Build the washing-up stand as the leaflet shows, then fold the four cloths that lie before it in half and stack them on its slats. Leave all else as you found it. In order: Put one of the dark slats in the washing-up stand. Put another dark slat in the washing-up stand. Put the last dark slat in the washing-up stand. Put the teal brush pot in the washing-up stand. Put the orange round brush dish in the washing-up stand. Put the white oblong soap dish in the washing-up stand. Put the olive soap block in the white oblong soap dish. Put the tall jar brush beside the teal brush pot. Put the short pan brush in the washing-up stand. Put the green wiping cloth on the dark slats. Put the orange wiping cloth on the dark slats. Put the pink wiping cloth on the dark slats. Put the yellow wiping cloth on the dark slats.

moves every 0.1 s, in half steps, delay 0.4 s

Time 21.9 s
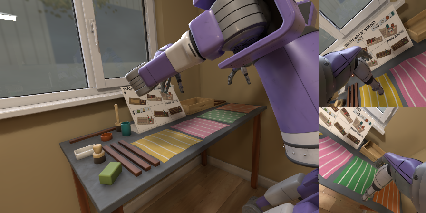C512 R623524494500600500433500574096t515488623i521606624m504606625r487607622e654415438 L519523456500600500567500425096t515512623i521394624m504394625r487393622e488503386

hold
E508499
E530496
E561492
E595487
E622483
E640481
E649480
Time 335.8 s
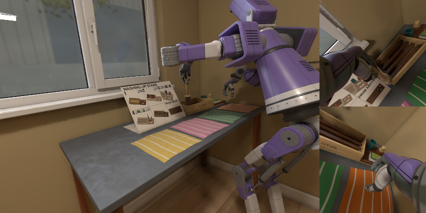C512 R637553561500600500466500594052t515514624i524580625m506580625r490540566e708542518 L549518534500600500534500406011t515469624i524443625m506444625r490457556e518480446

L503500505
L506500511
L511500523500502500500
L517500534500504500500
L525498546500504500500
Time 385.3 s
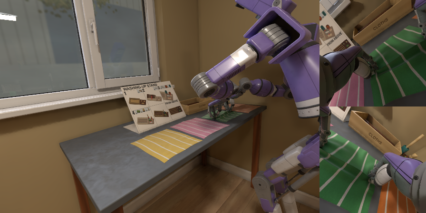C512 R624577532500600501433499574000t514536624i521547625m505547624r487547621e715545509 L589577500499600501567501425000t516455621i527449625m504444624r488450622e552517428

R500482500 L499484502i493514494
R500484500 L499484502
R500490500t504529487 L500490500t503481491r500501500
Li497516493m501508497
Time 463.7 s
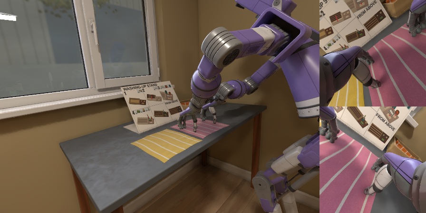C512 R572578485499600501438499578064t515503624i521582625m504583625r488584622e649532511 L537578457499600501562501421064t514494624i521417625m504414625r488415622e552484377

Rt500506500i500495500m500495500r500494500 Lt500494500i500505500m500505500r500505500
Rt500506500i500495500m500495500r500494500 Lt500494500i500506500m500505500r500506500
Rt500506500i500495500m500495500r500494500 Li500506500m500505500r500506500
Rt501507500i500494500m500495500r500494500 Lt500495500i500507499m500505500r500506500
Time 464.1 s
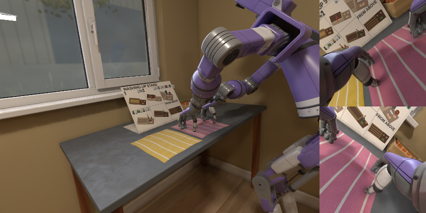C512 R572578485499600501438499578055t515506624i521576625m504577625r488577622e649532511 L537578457499600501562501421055t515490624i521422626m504419625r488422622e552484377

Rt501507500i500494500m500495500r500494500 Lt500495500i500507499m500505500r500506500
Rt500507500i500494500m500495500r500494500 Lt500495500i500507500m500505500r500506500
Rt500507500i500493500m500495500r500494500 Lt500495500m500505500r500506500
Rt500507500i500493499m500495500r500494500 Lt500494500i500505500m500505500r500506500
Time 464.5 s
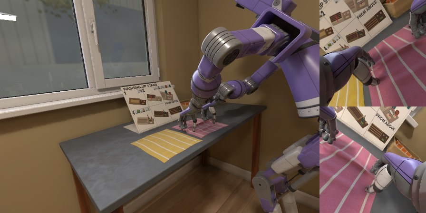C512 R572578485499600501438499578046t514509624i521570626m504571625r488570622e649532511 L537578457499600501562501421046t515486624i521426626m504424625r488429622e552484377

Rt500507500i500491499m500495500r500494500 Lt500494500i500507500m500505500r500506500
Rt500507500i500492499m500495500r500494500 L498504499t500494500m500505500r500506499
Rt500507500i500494500m500495500r500494499 Lt500493500i500508499m500505500r500506499
Rt500508500i500495500m500495500r500494499 Lt500494500i500503499m500505500r500506500
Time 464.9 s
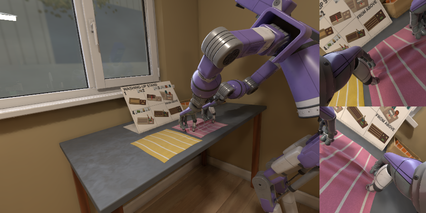C512 R572578485499600501438498578035t515515624i521565626m504565625r488562622e649532511 L537578457499600501562501421038t515484624i521433626m504430625r488436622e552484377

Rt500504500i500495500m500495500r500494500 Lt500494500m500505500
Ri500494500m500494500 Lt500493500m500505500r500505500
Ri500494499m500494500r500496500 Lt500493500m500506500r500505500
Rm500494499 Lt500494500m500506500r500505500
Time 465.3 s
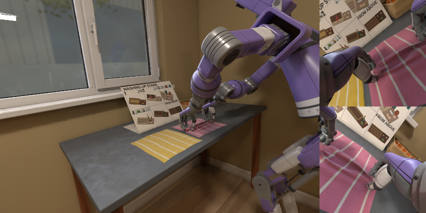C512 R572578484499600501438499578023t515519625i521556626m504558626r488555622e649532511 L537578457499600501562502421026t515477625i522436626m504436625r488444621e552484377

Rt500509499m500499499 Lt500497499m500506500
Rt501520496i499493497m500497498 Lm500506500
Rt502531492i498488495m501495497 Lm500506500
Rt503531489i498486493m501492497 Lt500494499i499501500m500501499r500496500
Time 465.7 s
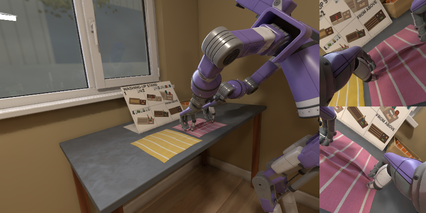C512 R572578484499600501438499578015t515520625i521550625m504552626r487549622e649532511 L537578457499600501562501421019t515474625i521438626m504443626r488450622e553484377

Rt503529489i498486493m501492497 Lt501485497i499507498m500503498
Lt502475492i499513495m501505496
Rt503529489m500493497 Lt503469488i499515494m501508496r500499500
Rm500493496 Lm501509496r500501500
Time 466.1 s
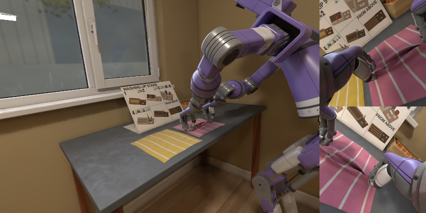C512 R572578485499600501438499578001t515530624i521545624m504548624r487547622e649532511 L537578457499600501562501421014t515472625i521438626m504450626r488453622e552484377

Rt503530488m500493496 Lt501479491
Li500510497m501508497
Lt501478490i500511496r500501500
Rt503530488m502494497 Lm500509496r500502500
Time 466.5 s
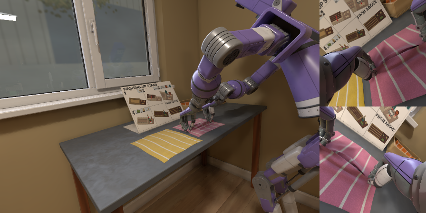C512 R572578485499600501438498578000t515531624i521545624m505546624r487547622e649532511 L537578457499600501562501421000t517461622i520446623m504451624r488449622e552484377

Lt501477490i500511496
Li500512496m500509496
Lt501476490m502509496r500501500
Li499513495
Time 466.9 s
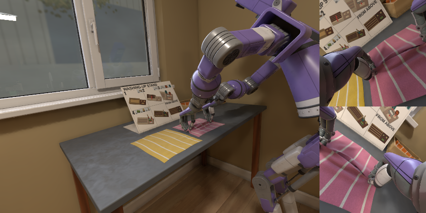C512 R572578485499600501438499578000t515532624i521546624m503544623r487547622e649532510 L537578457499600501562501421000t517461623i520446623m505451625r488451622e552484377

Lt501475489
Li499514494
hold
hold
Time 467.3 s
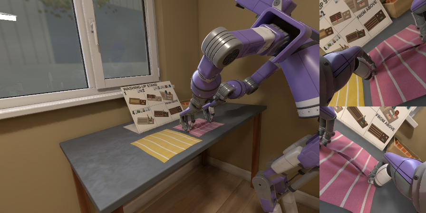C512 R572578485499600501438498578000t515533624i521547624m505545624r487547622e649532511 L537578457499600501562501421000t517461623i521446624m502453625r488453622e552484377

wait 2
R500498500 L498500499
R499494502 L498496499
R499488502 L500490500
R500482500 L500482500
R500472500 L500472500
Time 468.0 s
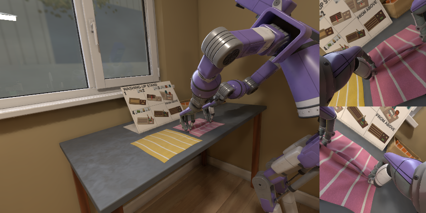C512 R572578485499600501438499578000t515533624i521546624m505545624r487547622e649532511 L537578457499600501562501421000t517461623i521446624m502453625r488453622e552484377

R498466499 L500466500
R498466499e484480513 L500466500
R500466500e481470521 L498466499
R500470500e485476516 L500472500
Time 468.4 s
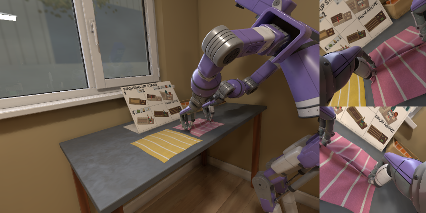C512 R572575485499600501438498578000t514534624i521547624m505545624r487547622e648532511 L537576457499600501562501421000t517460623i521446625m502453625r488453622e553483376

R500476500 L500476500
R500486500 L500484500
R500490500e492488507 L500490500
Re494488508
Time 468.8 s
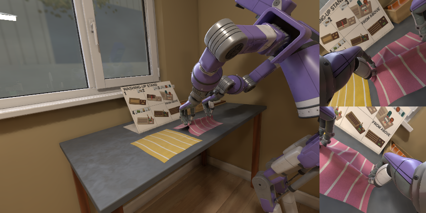C512 R572568485499600501438498578000t514534624i521547624m505545625r487547622e646528514 L537568457499600501562501421000t517460623i521446625m502453625r488453622e554479374

hold
hold
hold
hold
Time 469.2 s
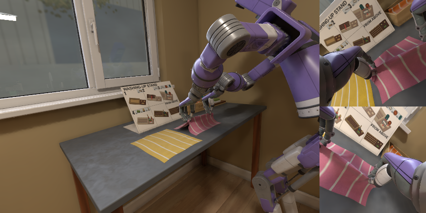C512 R572564485499600501438499578000t514534624i521547624m505545625r487547622e644525515 L537564457499600501562501421000t517460623i521446625m502453625r488453622e555478372

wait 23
R500496500 L500494500
R502490501 L499488502
R500478503e491482511 L499478504
R499468507e484466520 L501470506
R498458512e483456525 L501460508502500501500
R500452516e485452529 L499450514
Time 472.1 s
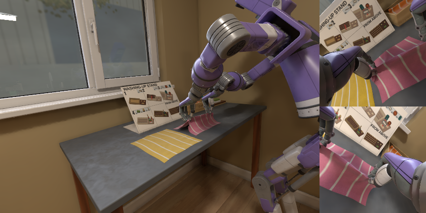C512 R572564485499600501438499578000t514534624i521547624m505545625r487547622e644525516 L537564457499600501562501421000t517460623i521446625m502453625r488453622e555478372

R501454521e489450532 L501452521
R502456530e494450536 L502456530
R503460538e500450538 L503462538
R503464544502500501500e507452539 L502464542502500501500
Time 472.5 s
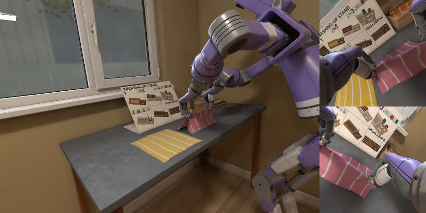C512 R572557486499600501438498578000t514534624i521547624m505545625r487547622e641518519 L537557458499600501562502421000t517460623i521446625m502453625r488453622e556475371

R502466545e512462536 L505466545
R506470546e519474531 L506468546502500501500
R511476547e525484530 L508476547502500501500
R515482548e529488531 L512482548
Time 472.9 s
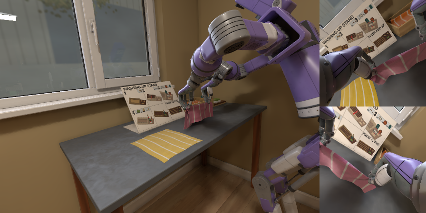C512 R573548492499600501438498578000t514534624i521547624m505545625r487547622e640508527 L537548464499600502562502421000t517460623i521446625m502453625r488453622e555476372

R520492549502500501500e533492532 L518490551502500501500
R521496550 L523496552
R524500550 L525500551
R525500551 L524500550502500501500e482522555
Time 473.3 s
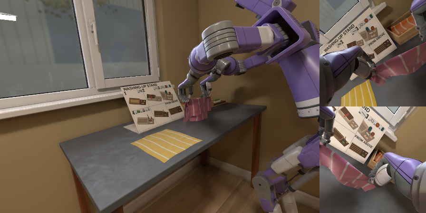C512 R574541502498600502438497578000t514534624i521547624m505545625r487547622e644501535 L539541474498600503562504422000t517460623i521446625m502453625r488453622e551480379

R527502553503502500500 L524500553
R525500551 L524502553
R524502550 L524502550
R524502553 L525502551502502501500
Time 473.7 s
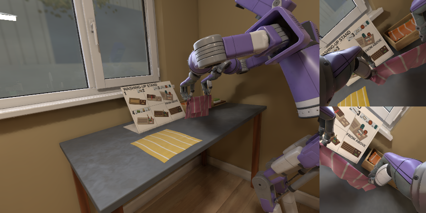C512 R578540513497600503438496578000t514534624i521547624m505545625r487547622e652500541 L543540485497600503562504422000t517460623i521446625m502453625r488453622e546487390

R525500551502500501500e548490523 L525502551
R525500551e549488522 L525502551502500501500
R525500551 L524500553
R525502548 L524500550502500501500
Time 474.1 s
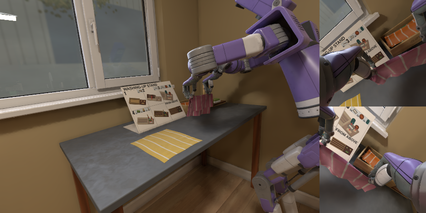C512 R584540524497600504439495579000t514534624i521547624m505545625r487547622e662500547 L549540497497600504562505422000t517460623i521446625m502453625r488453622e543492402

R520502542502500501500e539508509 L520500542
R516500534 L516500534
R511500522 L511500522
R506500512 L506500512
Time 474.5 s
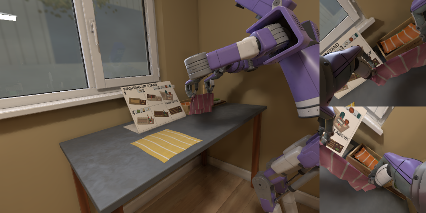C512 R590540535497600505439494579000t514534624i521547624m505545625r487547622e672498551 L554540508496600505561506421000t517460623i521446625m502453625r488453622e543496415

R503502505
L500500503
R500500500
L500500500
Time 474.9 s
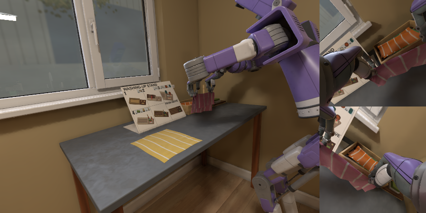C512 R593540543496600505439493579000t514534624i521547624m505545625r487547622e679499553 L558540516496600506561507421000t517460623i521446625m502453625r488453622e543499424

hold
hold
hold
hold
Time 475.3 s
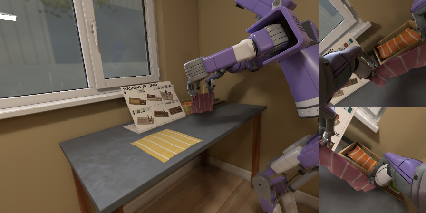C512 R594541544496600505439494579000t514534624i521547624m505545625r487547622e680499553 L558540516496600506561507421000t517460623i521446625m502453625r488453622e543499425

hold
hold
hold
hold
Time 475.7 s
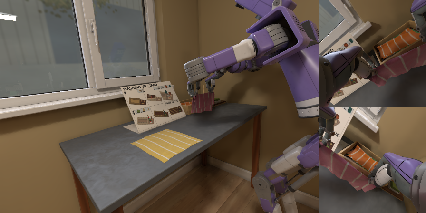C512 R594540544496600505439494579000t514534624i521547624m505545625r487547622e680499553 L558540516496600506561507421000t517460623i521446625m502453625r488453622e543499425

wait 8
Re502534488
Re502564478
Re500572472 Le497494500
Re498568468
Re494566462
Re491566457
Re488560454
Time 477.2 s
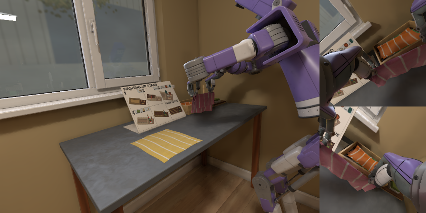C512 R594540543496600505439494579000t514534624i521546624m505545625r487547622e680505551 L558540516496600506561507421000t517460623i521446625m502453625r488453622e543499425

Re490546461
hold
hold
hold
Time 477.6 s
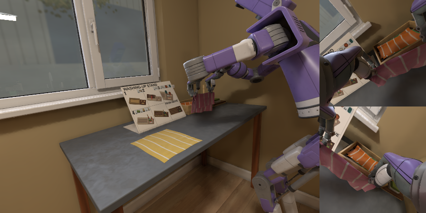C512 R594540544496600505439494579000t514534624i521546624m505545625r487547622e679520543 L558540516496600506561507421000t517460623i521446625m502453625r488453622e543498425

hold
hold
hold
hold
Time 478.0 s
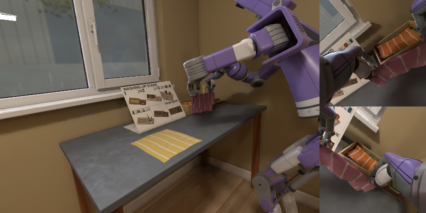C512 R594541544496600505439494579000t514534624i521546624m505545625r487547622e678525538 L558540516496600506561507421000t517460623i521446625m502453625r488453622e543498425

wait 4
R502500504 L502500504
R504502508 L505502507
R510502516 L509502515
R515502523 L514504524
R519504531500500503500 L519504533502500501500
R523506539 L523506539
R523506542 L524506540
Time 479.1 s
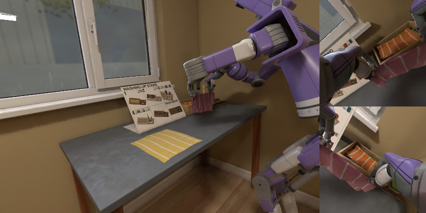C512 R594541545496600505439493579000t514534624i521546624m505545625r487547622e678525538 L559541517496600506561507421000t517460623i521446625m502453625r488453622e543498426

R523506542502500501500 L524504540
R522506543 L523506542502500501500
R519506541502500501500 L519506541
R509508540503500503500 L509508540503502503500e512500536
